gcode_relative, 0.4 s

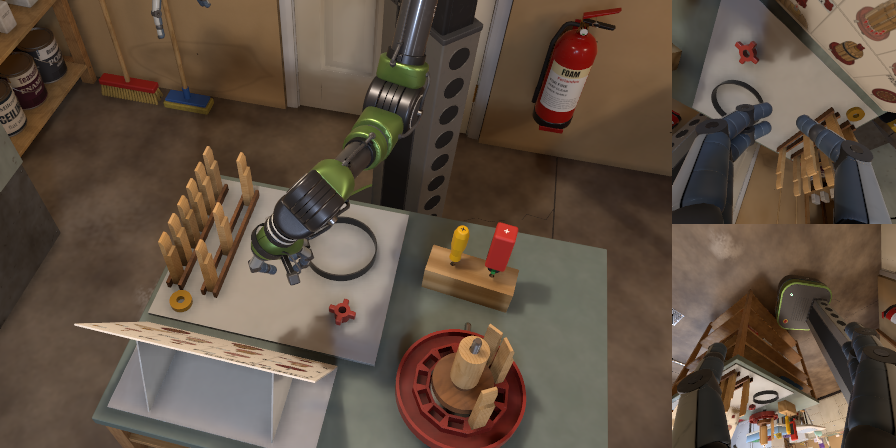R 389 -379 231, -19 25 -95, -96 -27 12, 126, tips 0 -75 146, 12 74 147, -12 74 147. L 535 426 226, -13 -18 -97, 97 -23 -9, 26, tips 0 22 145, 12 -21 147, -12 -21 146. Base. Camera 802 1046 1233, -32 -51 -80, -85 52 0

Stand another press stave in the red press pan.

T1 G91 G1 X-0.1 Y-0.4 Z-0.1
T2 G91 G1 X12.7 Y-105.1 Z9.0 A10.9 B-3.9 C-16.4 S26.4
